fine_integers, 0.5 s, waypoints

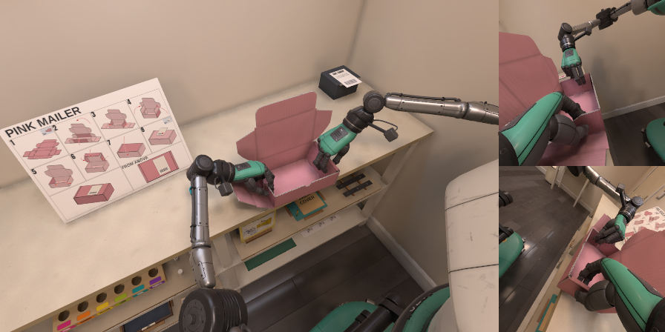R 514 -208 50, -2 -4 -100, 22 98 -4, 14, tips 15 40 124, 23 68 124, 7 69 124, -10 43 56, -22 41 51. L 559 2 41, -36 -28 -89, -2 95 -30, 0, tips 15 -40 123, 23 -52 125, 6 -53 125, -10 -43 56, -22 -42 51. Base. Camera 226 261 678, 54 -33 -77, -57 -82 -5
51392,-20846,5035,-3397,-31070,650,1394,1508,3992,12392,2344,6847,12445,667,6926,12367,-1017,4350,5574,-2214,4149,5103,55875,206,4129,-509,-27418,4208,0,1483,-4005,12333,2315,-5178,12525,594,-5276,12469,-1010,-4306,5567,-2194,-4191,5058,0,0,0

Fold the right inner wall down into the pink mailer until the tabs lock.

51393,-21166,5021,-3386,-31110,-4840,14,1811,6531,11182,2191,5757,12177,592,6291,12135,-1046,4310,5612,-2158,4152,5159,55881,135,3932,-475,-27361,4222,25,1773,-6042,11521,1985,-3750,11855,482,-3733,11536,-995,-4265,5580,-2144,-4165,5069,-4,-5,1
